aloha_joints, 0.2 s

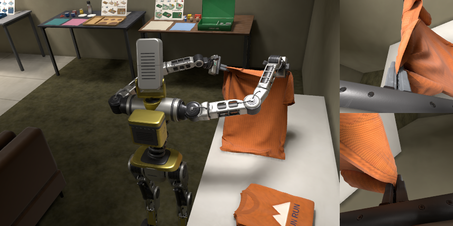R joints 130 81 -101 66 74 -70 -97, 482 -681 1269, 66 -36 -65, 70 -2 72, 3. L joints 105 -21 -84 50 85 -36 -35, 496 -339 1264, 41 -81 -42, -70 2 -72, 3. Torso joints 478. Base. Camera -1202 -552 2133, 77 29 -57, 29 -95 -9
[1.832, -0.372, -1.464, 0.880, 1.478, -0.624, -0.612, 0.02, 2.263, 1.407, -1.766, 1.153, 1.296, -1.216, -1.699, 0.02, 0.478, 0.000, 0.000, 0.000]

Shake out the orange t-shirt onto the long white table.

[1.837, -0.370, -1.466, 0.891, 1.472, -0.625, -0.596, 0.00, 2.266, 1.413, -1.764, 1.159, 1.293, -1.220, -1.700, 0.00, 0.478, 0.042, -0.001, -0.009]
